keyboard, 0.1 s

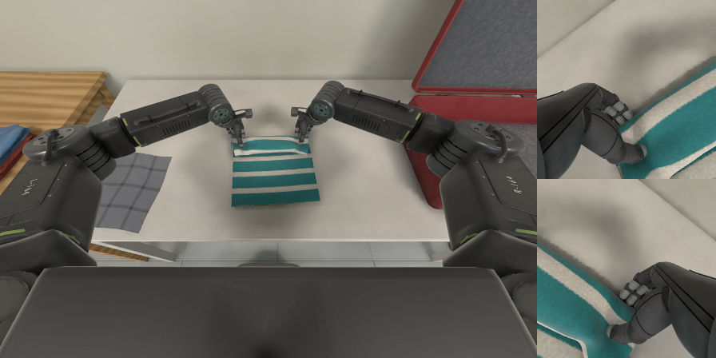R 107 504 456, -17 95 -26, -4 26 97, 36, tips 12 11 104, 18 60 105, 4 60 105, -10 60 102, -23 65 92. L -95 504 448, 18 95 -25, 4 -26 -97, 35, tips 13 -12 105, 17 -60 105, 4 -59 106, -10 -61 102, -23 -62 92. Base. Head 0 60. Camera 1285, 0 87 50, 100 0 0

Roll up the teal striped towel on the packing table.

R> s1 k1 x9 thumb 0 1 0 index 0 -2 0 middle 0 -2 0 ring 0 -2 0 little 0 -1 0 L> s1 k1 x9 thumb 0 -1 0 index 0 1 0 middle 0 2 0 ring 0 2 0 little 0 2 0
